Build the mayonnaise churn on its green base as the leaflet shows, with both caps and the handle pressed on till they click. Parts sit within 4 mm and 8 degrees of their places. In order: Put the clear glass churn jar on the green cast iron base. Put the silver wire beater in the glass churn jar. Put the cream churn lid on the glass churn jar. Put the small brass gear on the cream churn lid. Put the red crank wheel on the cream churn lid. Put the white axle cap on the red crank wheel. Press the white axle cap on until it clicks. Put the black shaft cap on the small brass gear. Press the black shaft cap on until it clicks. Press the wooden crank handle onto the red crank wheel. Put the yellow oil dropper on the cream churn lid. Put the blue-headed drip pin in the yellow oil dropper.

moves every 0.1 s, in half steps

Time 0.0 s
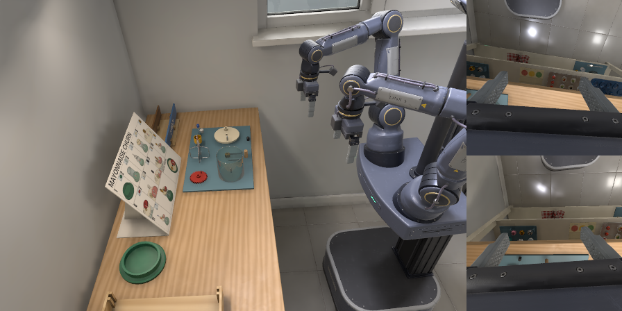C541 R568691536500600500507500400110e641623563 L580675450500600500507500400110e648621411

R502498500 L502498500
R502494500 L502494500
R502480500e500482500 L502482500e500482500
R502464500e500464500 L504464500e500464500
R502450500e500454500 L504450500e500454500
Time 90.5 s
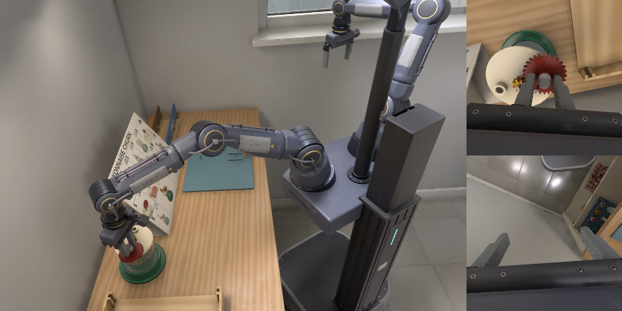C541 R607670587500600500413500451110e663602533 L414715398500600500467500406028e480647439

L504490500
L504482500
L502478500
L502480498
L502486498
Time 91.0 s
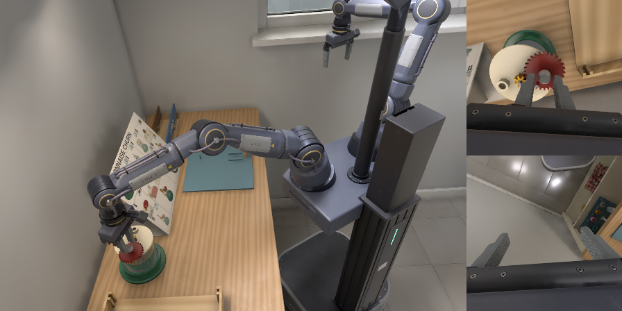C541 R607670587500600500413500451110e663602533 L414712398500600500467500406028e480646439

hold
hold
L502498500500500500472
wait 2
L504498500
hold
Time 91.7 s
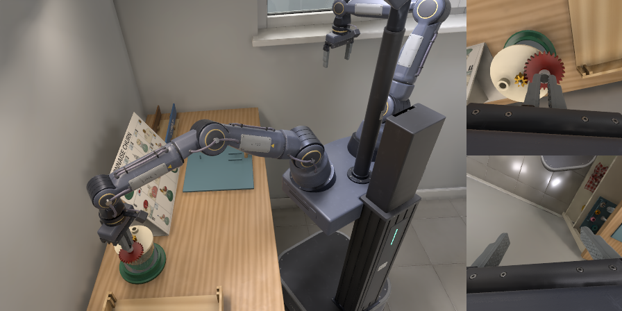C541 R607670587500600500413500451110e663602533 L414711398500600500467500406004e480646439

hold
hold
L502504500
L502510500
L502512500
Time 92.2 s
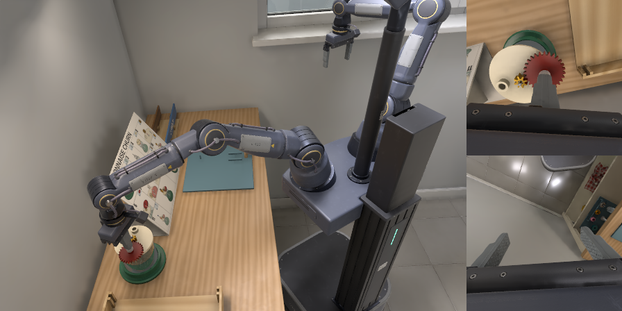C541 R607670587500600500413500451110e663602533 L414712398500600500467500406000e480646439

L504514500
L504520500
L504526500
L502532500
L502534500
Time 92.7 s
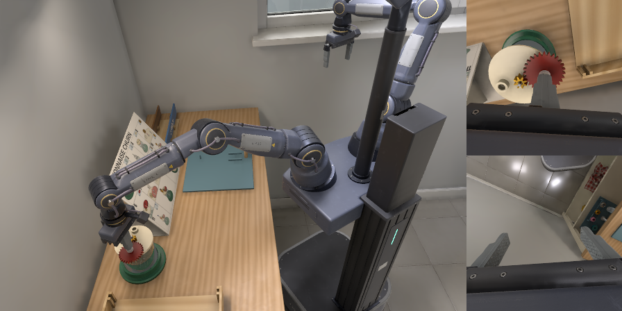C541 R608670587500600500413500451110e663602533 L414713398499600499467499406000e480646439

L502536500
hold
hold
L502508500
L506482506502502498528
L523472537
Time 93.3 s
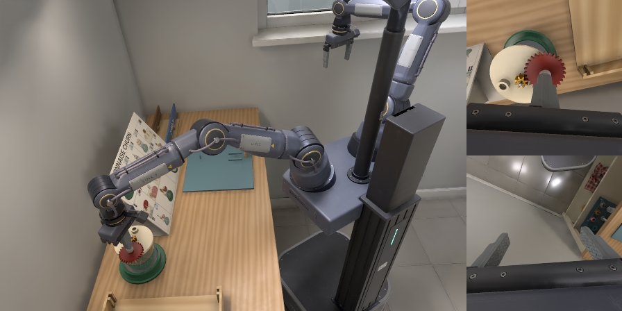C541 R607670587500600500413500451110e663602533 L414711399500600500466500406000e480645439

L545470572500504500500e533410565
L560484597500504500500e545400576
L562496599500504500500
L562506603
L562508601500502498500
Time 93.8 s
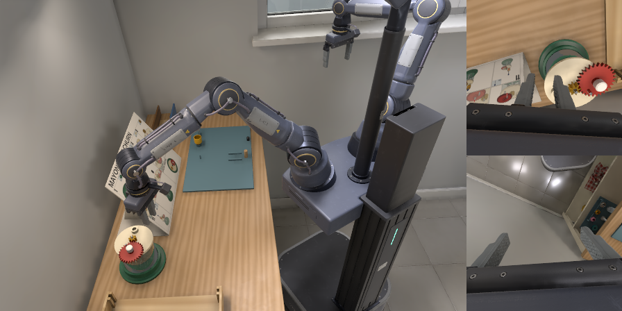C541 R607670587500600500413500451110e663602533 L428709423499600500464500407028e492623455

L562508599500502498500
L564510603502504500500
L562512601502504500500
L560512599
L560512601500502498500
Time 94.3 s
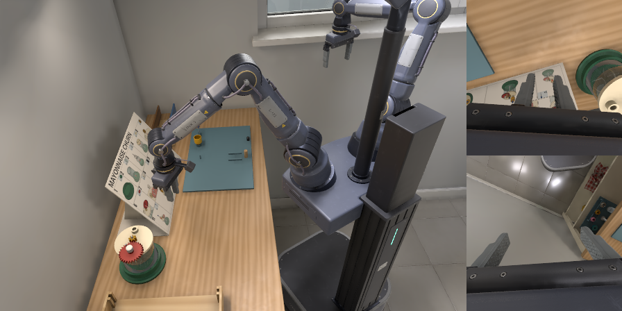C541 R607670587500600500413500451110e663602533 L443713449499600500461500408028e506611460

L562512603500504498500
L560514601
L562514601500504500500
L560514599
L560514601502504500500
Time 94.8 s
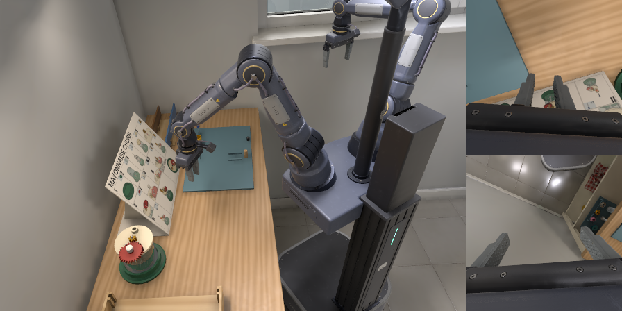C541 R607670587500600500413500451110e663602533 L458716475500600500459499409028e515606461

L560516601
L560516599500502500500
L562518601500504500500
L558516598
L560516599
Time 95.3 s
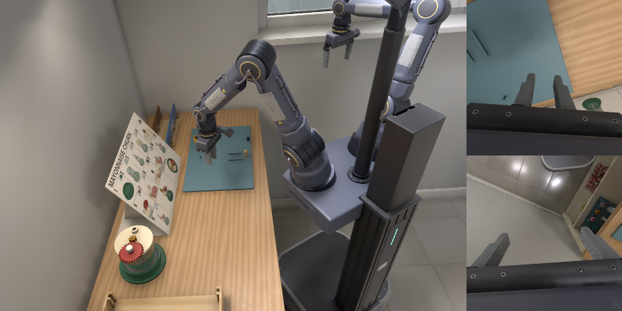C541 R607670587500600500413500451110e663602533 L473721501499600500456499410028e516605467

L560518601502502498500
L560520601500504498500
L558520598500504500500
L558518596
L558518596502504500500
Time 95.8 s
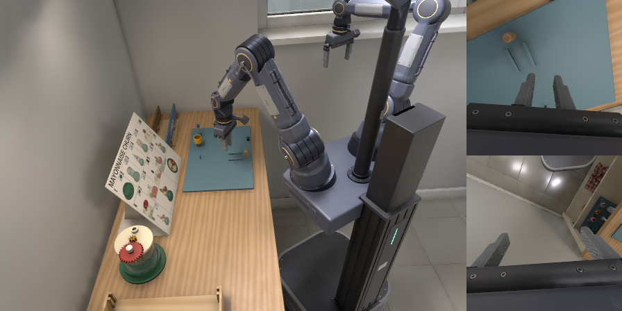C541 R607670587500600500413500451110e663602532 L488726527500600499454499411028e516607483

L560520601
L560524601502504500500
L558524596
L556524594502502500500
L553524586500504500500
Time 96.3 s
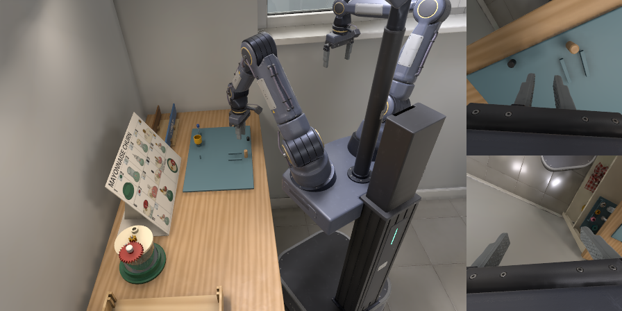C541 R608670587500600500413500451110e663602532 L503732552500600500451500413028e520613503

L547526578
L536526562502504500500
L526526543
L515516523
hold
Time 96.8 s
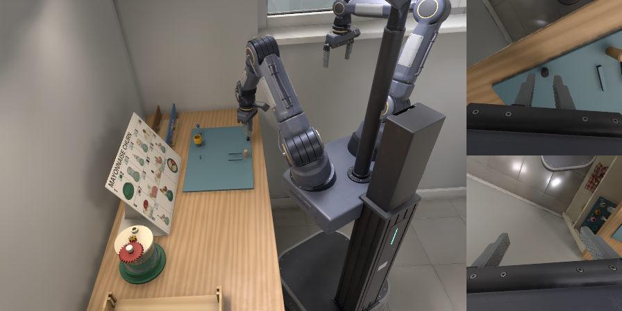C541 R608670587500600500413500451110e663602532 L510738564500600500449500414028e524620515

L500498500
hold
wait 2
L498500498
L496500496
hold
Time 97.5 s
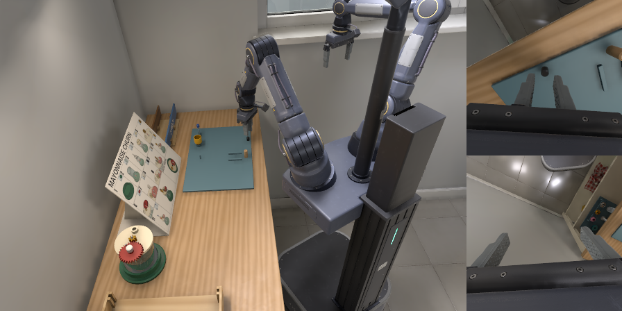C541 R608670587500600500413500451110e663602532 L509738564500600500449500414028e524620515

L498498498
hold
hold
L500514498
L500528498
L500538498
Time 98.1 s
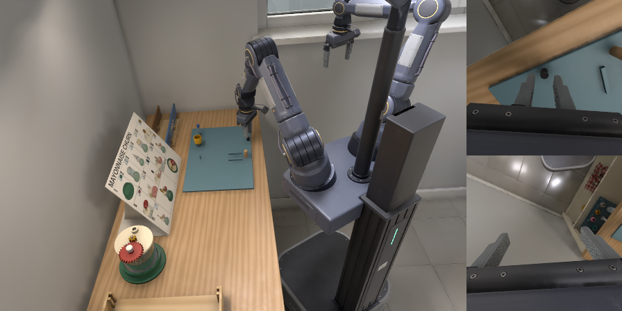C541 R608670587500600500413500451110e663602532 L509742564500600500449500414028e523622517

L500536498500502500500
L502530496
L502520498
hold
L500502498
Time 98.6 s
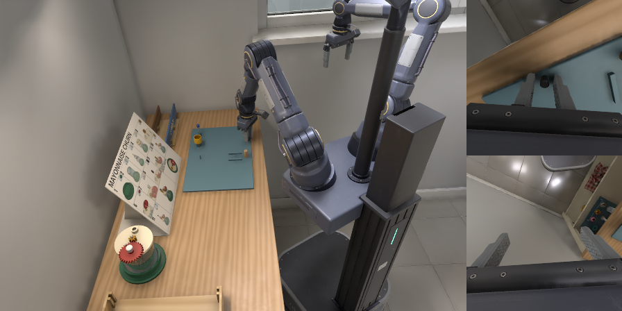C541 R608670587500600500413500451110e663602532 L509748564500600500449500414028e522625520

hold
L500498498500500500472
hold
hold
hold
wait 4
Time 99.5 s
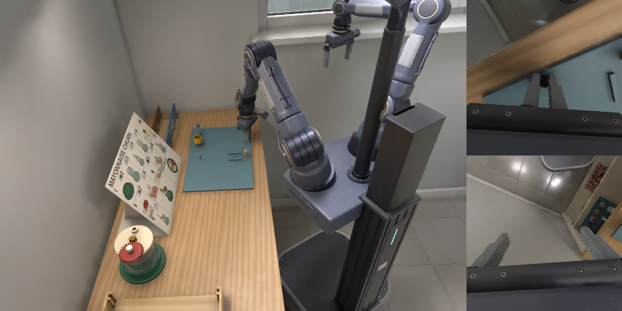C541 R608670587500600500413500451110e663602532 L509748564500600500449500414013e522625520

L498480494500494500500
L493460486500488500500
L479452463500486500500
L462454438500486500500
L449458416500486498500
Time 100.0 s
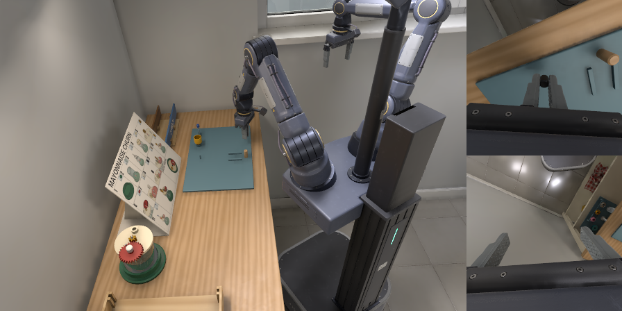C541 R608670587500600500413500451110e663602532 L505740558499600500456500410013e522619512

L444458408500486498500
L442460404500486500500
L442462404498484500500
L442464404498486500500
L442466404498486500500
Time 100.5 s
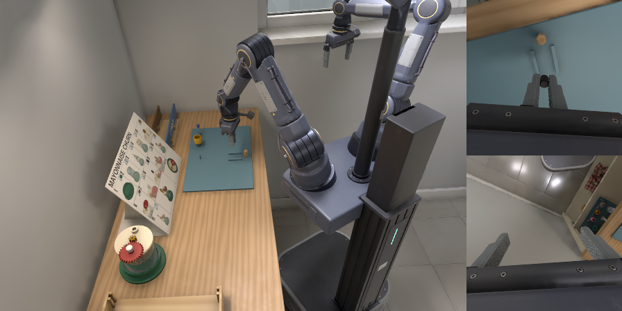C541 R608670587500600500413500451110e663602532 L490730534501600500468500405013e517610492

L440466401500486502500
L442468402500486502500
L440466401500486500500
L442468404498486500500
L440470401498486500500
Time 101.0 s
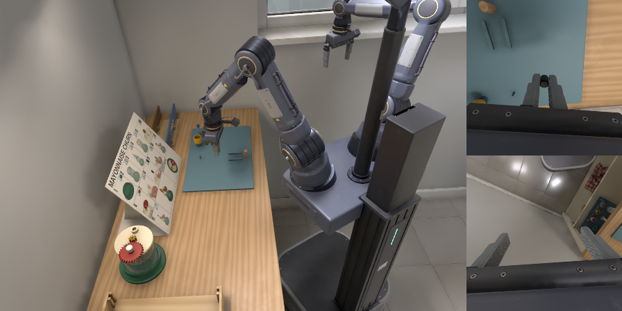C541 R607670587500600500413500451110e663602532 L475721509500600500481500402013e516606474

L442472404500486500500
L440470401500484500500
L440470399500486500500
L442472404500486500500
L442474402500486502500
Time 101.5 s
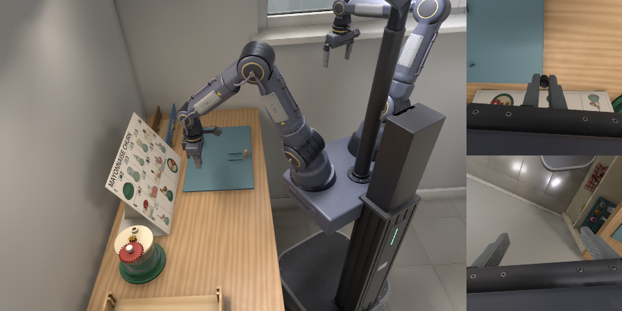C541 R607670587500600500413500451110e663602533 L461715486501600500492500400013e516605464

L442476402498486502500
L440474399498486500500
L440476401500486500500
L440478401500486500500
L442480402500486502500
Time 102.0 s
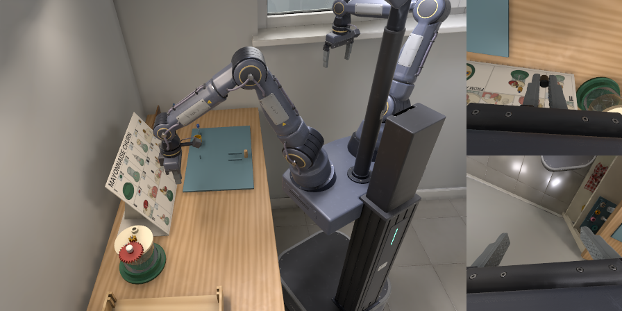C541 R607670587500600500413500451110e663602533 L444708459501600500506500400013e510608463

L440478399500486502500
L440480397500486502500
L440484397500486500500
L440488397498486500500
L438490399498484500500
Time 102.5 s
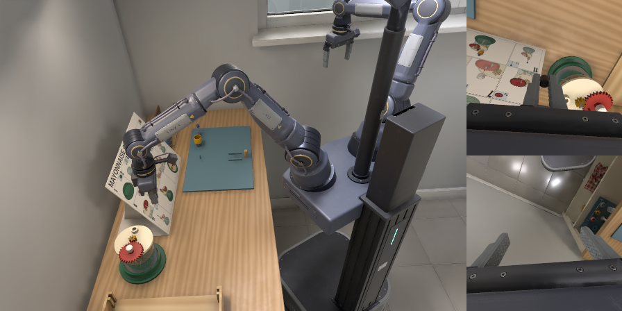C541 R607670587500600500413500451110e663602533 L429704436501600501517500401013e496619461

L442494404500486502500
L446500406500486502500
L453510418500486502500
L463520436500486502500
L476524461
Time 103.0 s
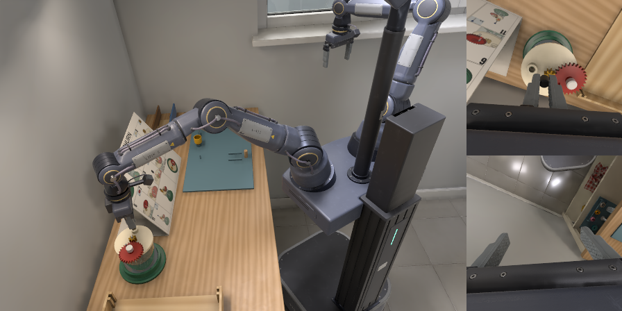C541 R607670587500600500413500451110e663602533 L414706411501600500531500405013e482637450

L489524480
L496518492
L500510498
L502504500
hold
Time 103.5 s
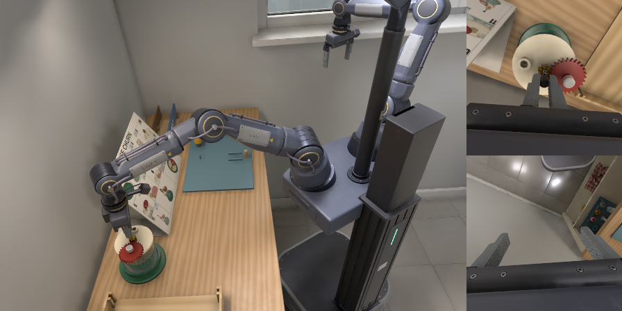C541 R607670587500600500413500451110e663602533 L412710409500600500532500405013e480641448

hold
hold
hold
hold
L506496500
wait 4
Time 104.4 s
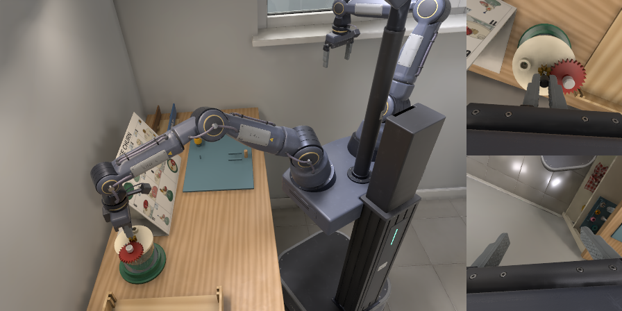C541 R607670587500600500413500451110e663602533 L413710409500600500532500405013e480641448

L504502500
L504506500
L504508500
L504508500
L502508500
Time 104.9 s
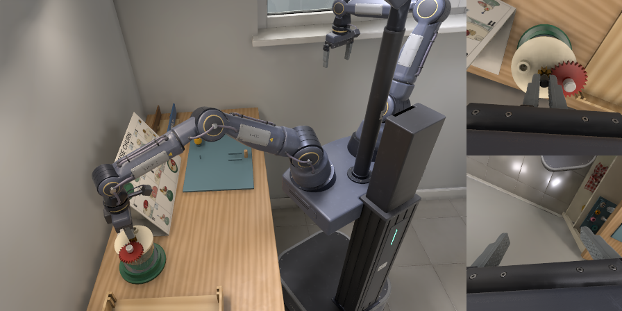C541 R607670587500600500413500451110e663602533 L413712409500600500532500405013e480641448

L502508500
L502508498
L504508498
L504508498
L502508500
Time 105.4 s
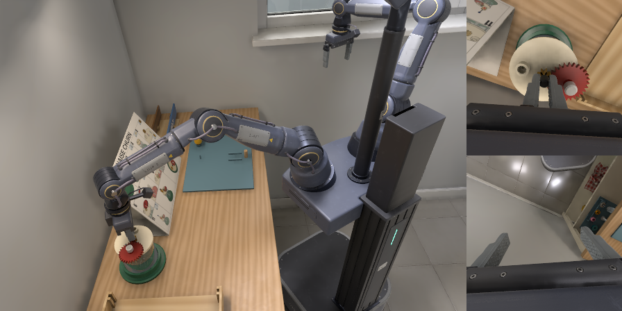C541 R607670587500600500413500451110e663602533 L413715409500600500532500405013e480642448

L502510500
L504514500
L504514500
hold
L502500500
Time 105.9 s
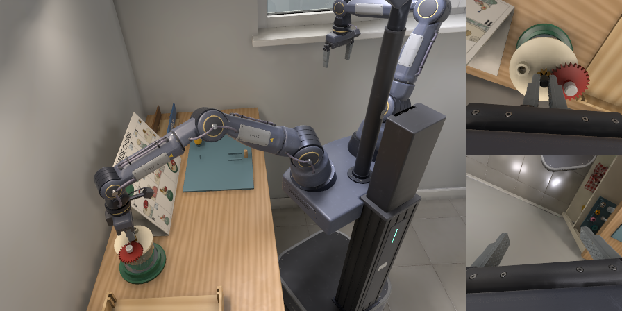C541 R608670587500600500413500451110e663602533 L413715409499600500532500405013e479642448

hold
hold
hold
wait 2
L502500500500498500510
hold
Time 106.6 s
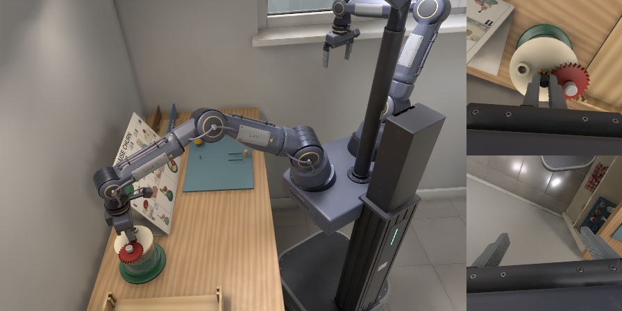C541 R607670587500600500413500451110e663602533 L413715409500600500532500405013e479642448

hold
L504500500
hold
hold
L502492498
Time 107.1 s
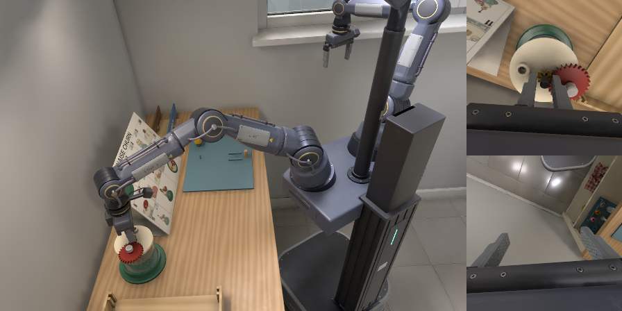C541 R607670587500600500413500451110e663602533 L413715409500600500532500405023e479642448

L502484498
L502478500
L504474500
L504480500
hold
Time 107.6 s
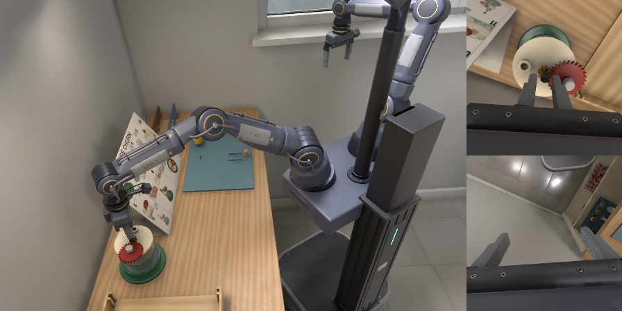C541 R607670587500600500413500451110e663602533 L413710409500600500532500405023e480640448

hold
L502498498
L502498500500500500477
hold
hold
hold
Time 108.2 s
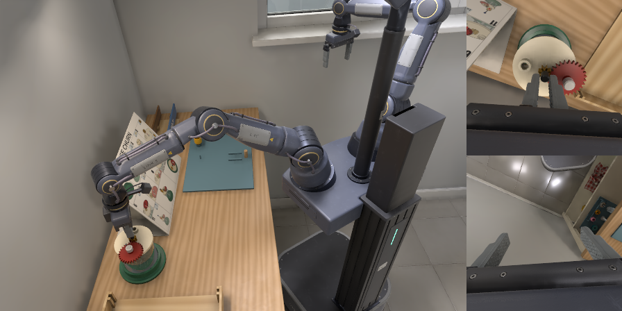C541 R607670587500600500413500451110e663602533 L413710409500600500532500405007e480640448

hold
hold
L502500498
L502506498
L504510498
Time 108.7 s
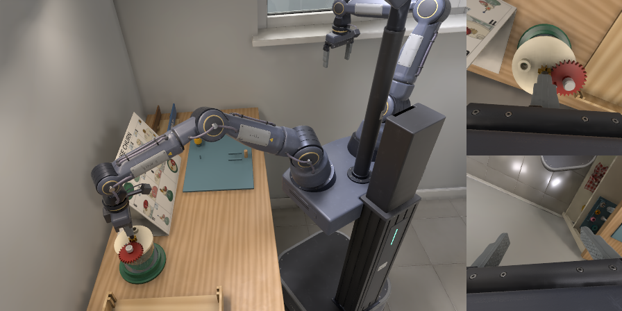C541 R607670587500600500413500451110e663602533 L413711409500600500532500405000e480641448

L504514500
L504518500
L504524500
L504530500
L504536500
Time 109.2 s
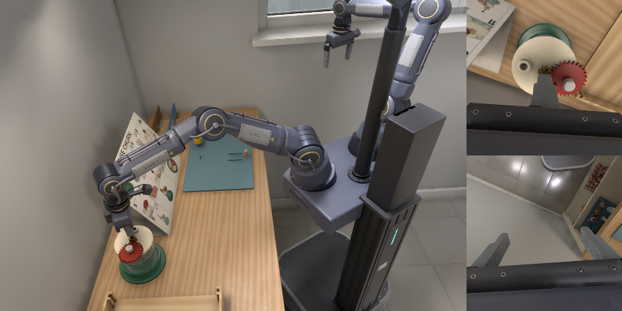C541 R608670587500600500413500451110e663602533 L413712409499600499532500405000e480641448

L502536500
hold
hold
L504536500
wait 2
L504508500502506496500
L508482506502512496530
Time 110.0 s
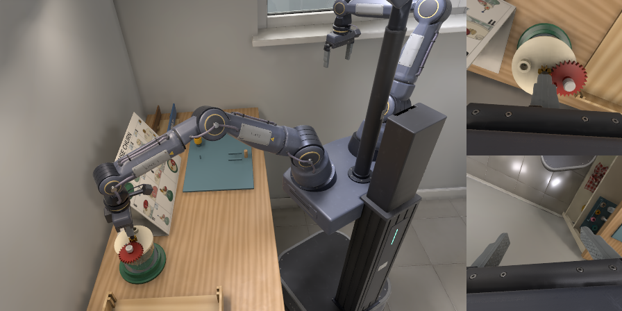C541 R608670587500600500413500451110e663602533 L413712409499600500531500405000e480641448

L525464533500514498500
L549456566500516500500
L570470589500516500500
L576488595500516500500
L572502593500514500500
